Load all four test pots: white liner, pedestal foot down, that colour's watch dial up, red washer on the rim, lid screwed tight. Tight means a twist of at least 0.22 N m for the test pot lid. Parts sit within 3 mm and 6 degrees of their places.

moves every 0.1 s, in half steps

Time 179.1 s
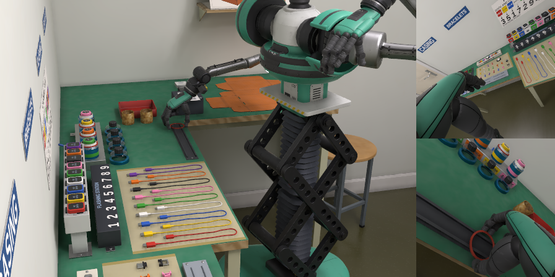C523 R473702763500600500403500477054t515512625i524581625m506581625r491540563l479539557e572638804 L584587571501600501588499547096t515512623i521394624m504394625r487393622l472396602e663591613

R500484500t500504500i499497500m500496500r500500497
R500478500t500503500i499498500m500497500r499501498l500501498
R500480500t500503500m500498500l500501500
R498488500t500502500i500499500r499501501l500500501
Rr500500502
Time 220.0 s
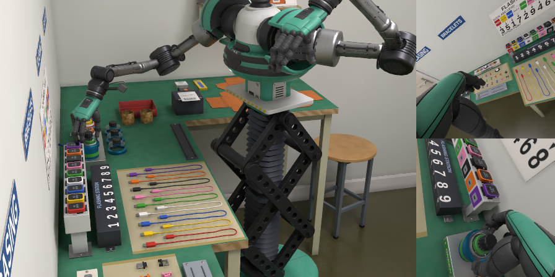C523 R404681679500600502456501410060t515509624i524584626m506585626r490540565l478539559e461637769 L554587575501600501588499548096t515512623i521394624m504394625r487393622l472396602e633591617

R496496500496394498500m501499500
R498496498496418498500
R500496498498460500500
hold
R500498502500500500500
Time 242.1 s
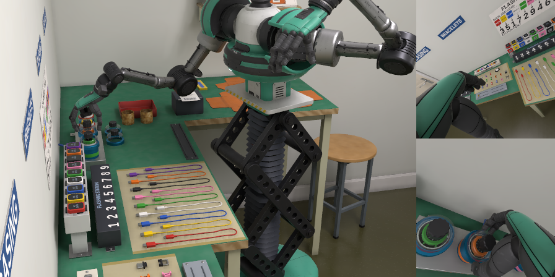C523 R398680701501600501400501504062t515508624i524584625m506585625r490541559l478541552e479655759 L554587575501600501588499548096t515512623i521394624m504394625r487393622l472396602e633591617

R500500500498386500500t500502500r500499506l501498504
R500500502498386500500l500499505
R500498504496386498500r500500504
R498498502496388498500r500500502l500500502
R498498502496388498500l501500501
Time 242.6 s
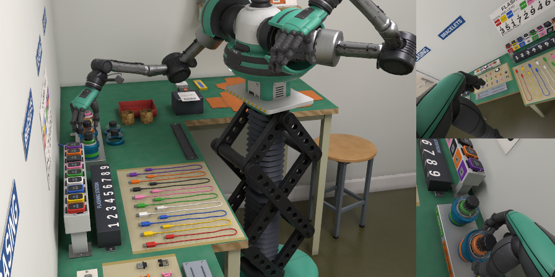C523 R398680701500600502452501412060t515509624i524584625m506585625r490540565l478539559e472647774 L554587575501600501588499548096t515512623i521394624m504394625r487393622l472396602e633591617

R498498500496386498500r500500501
R498496500496392500500
R500496498496430500500
hold
hold
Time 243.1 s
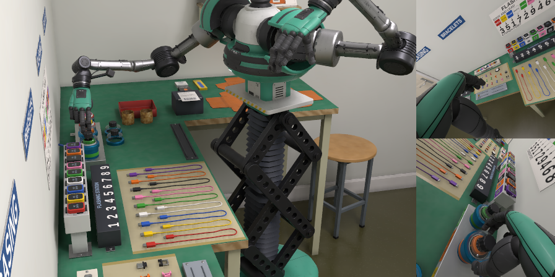C523 R398680701500600500511500401060t515509624i524584625m506585625r490540566l479539559e462639768 L554587575501600501588499548096t515512623i521394624m504394625r487393622l472396602e633591617

hold
R500498500500500500500
Rt500503500i500497500m500497500
Rt500505500i500495500m500495500
Rt500505500m500495500
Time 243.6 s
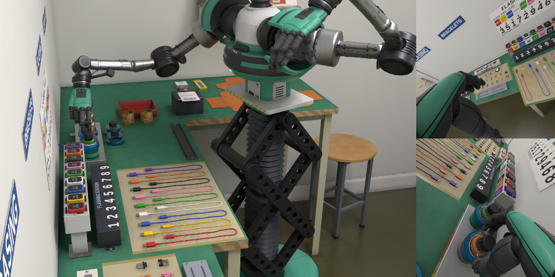C523 R398680701500600500511500401055t515512624i524581625m506582626r490540566l479539559e462639768 L554587575501600501588499548096t515512623i521394624m504394625r487393622l472396602e633591617

R500500500t501500500i500495500m501500500
R500500502500508500500t500506500i499497500m500497499
R498502502502546500500t501518498i499493499m500492498r500501498l500500498
R498502502502586500500t502528495i498488498m500487497r500500497
R498502500500608500500t502529494i498486498m500486497l501500497e552538543
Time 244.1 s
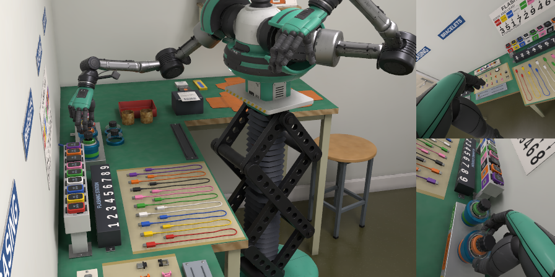C523 R398680701500600501471501404051t515514624i524580625m506581625r490540564l479539558e466642772 L554587575501600501588499548096t515512623i521394624m504394625r487393622l472396602e633591617

R498502500500614502500t502529494i498484498m500485497r500500497
R498502498500614502500r500500497l501500497
R498502498500614502500r500500497e535540469
R498502498500614500500t502530493r500500497l500500498
R498502500502614500500i498486498r500500497l500500498
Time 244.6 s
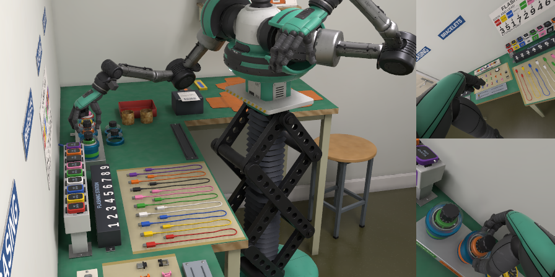C523 R398680701500600500407500464051t515514624i524579625m506580625r490540560l479539554e477652770 L554587575501600501588499548096t515512623i521394624m504394625r487393622l472396602e633591617

R498502500502614500500
R498500500502614500500
R498500500502614500500r499501499l500501499
R498500500502614500500
R498500502502614500500
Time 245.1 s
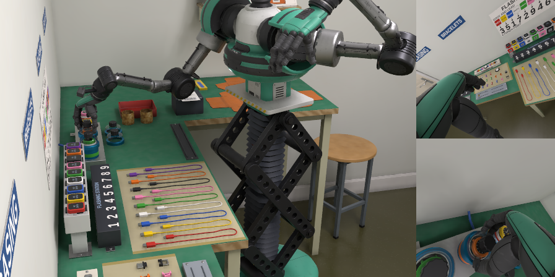C523 R398680701500600499420501560051t514513624i524579625m506580625r490540558l479540552e477654745 L554587575501600501588499548096t515512623i521394624m504394625r487393622l472396602e633591617

R500500502502606498500r500501499l500501499
R500498500502568498500
hold
Rt504530494r500501499l500501499
hold
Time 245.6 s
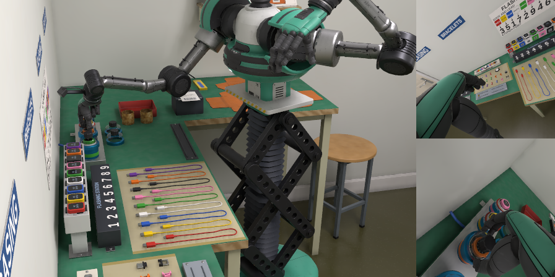C523 R398680701500600500459500591051t514513624i524579625m506580625r490542556l478541551e473647731 L554587575501600501588499548096t515512623i521394624m504394625r487393622l472396602e633591617

Rt503523496i499490499m500489498
Rt500508499i500496499m500496499
Rt499500500i500501500m500501500r500499501l500499501
R500500502500502500500t499499500m500501500
R500500502500494500500t500499500i500502500m500502500
R500500500500456500500t500499500i500502500m500502500e508522545
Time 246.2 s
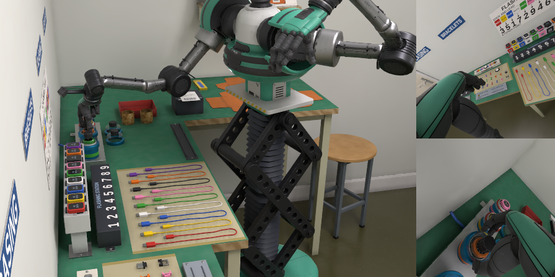C523 R397680701500600500455500589056t514510624i525581625m506582625r490541557l478541552e473647731 L554587575501600501588499548096t515512623i521394624m504394625r487393622l472396602e633591617

R500500500500414500500t500497500i500504500m500504500
R504502500500392500500t499497500i500503500m500502500
R504500500500386498500
R504500500500384498500t500499500r500500502l501500502
R502500498498384500500t501501500i499500500r500499504e505500609
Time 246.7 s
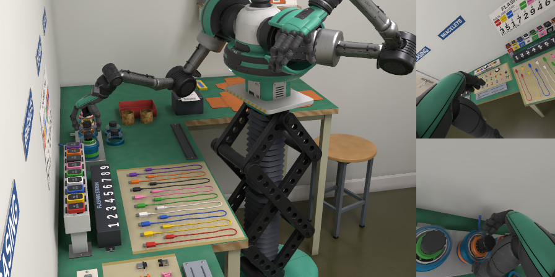C523 R398680701501600501401501515062t514508624i525584625m506585625r490541558l478541553e478655754 L554587575501600501588499548096t515512623i521394624m504394625r487393622l472396602e633591617

R502500498498386500500l501499505
R500500500498386500500t501502500r500500506l500499503
R500498502496386498500
R500498504496386498500l500500502
R498498502496386500500r500500502
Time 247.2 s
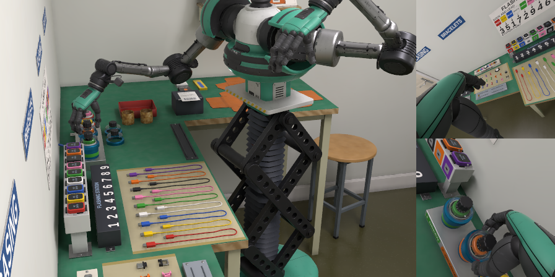C523 R398680701501600502435502424060t514509624i524584625m506585625r490540565l478540557e474648775 L554587575501600501588499548096t515512623i521394624m504394625r487393622l472396602e633591617

R498498500496386500500
R498498500496386500500l500500502
R498496500498394500500
R500496498496430500500
Rl501499501
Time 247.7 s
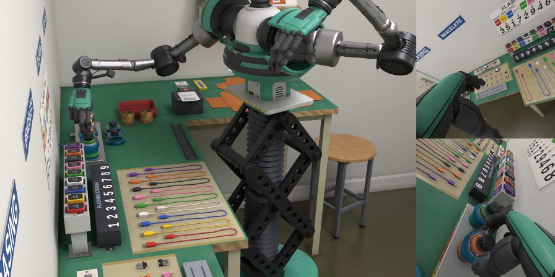C523 R398680701500600500510500401060t514509624i524584625m506585625r490540566l478540559e462639769 L554587575501600501588499548096t515512623i521394624m504394625r487393622l472396602e633591617

hold
R500498502500500500500
hold
hold
Rt501503500i500497500m500497500
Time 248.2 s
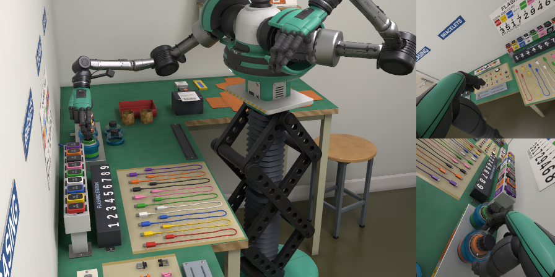C523 R398680701500600500511500401060t515509624i524584625m506584625r490540566l479539560e462638768 L554587575501600501588499548096t515512623i521394624m504394625r487393622l472396602e633591617

Rt501505500i500495500m500495500
Ri500495500m500495500
R500500500502508500500t500499500i501500500m501500500
R500500500502546500500t500510499i500496500m500495499r500500499l500500499
R500502500500586500500t501522497i499490499m500490498r500500497l500500497e544534545
